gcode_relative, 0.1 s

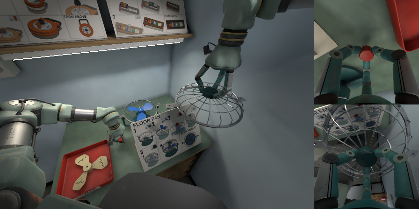R 467 -100 1330, 0 -1 -100, -6 -100 1, 41, tips 0 -29 146, 25 14 145, -24 14 145. L 418 337 914, 3 1 -100, -63 78 -1, 26, tips 0 21 145, 19 -10 145, -18 -10 145. Base. Head 13 41. Camera 110 21 1542, 74 17 -66, 22 -98 0

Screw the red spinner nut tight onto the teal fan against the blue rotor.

T1 G91 G1 X-0.3 Y0.0 Z0.1 A0.0 B0.0 C0.0 S25.9
T1 M100 (thumb) 0.0 0.9 0.0
T1 M100 (index) -0.7 0.7 1.0
T2 G91 G1 X2.9 Y-1.1 Z25.7 A0.5 B-2.0 C0.3 S11.2
T2 M100 (index) -1.0 0.5 -1.0
